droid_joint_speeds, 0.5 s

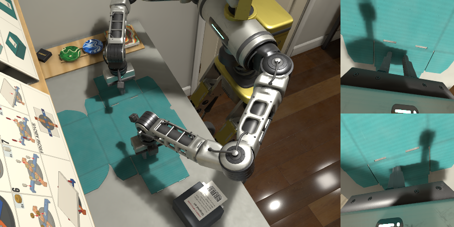R joints 77 41 -94 104 77 -80 -24, 422 -154 23, 0 0 -100, 100 -2 0, 0. L joints 79 41 -97 101 80 -76 -29, 434 153 23, 0 -4 -100, -100 2 0, 30. Torso joints 389. Base. Camera 604 644 1037, -25 -50 -83, -90 43 2

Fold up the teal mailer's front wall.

[0.03, -0.15, -0.05, 0.53, -0.07, -0.13, 0.60, 1.00, -0.12, -0.24, 0.30, -0.48, 0.35, 0.28, -0.28, 0.09, -0.002, 0.000, 0.000, 0.000]
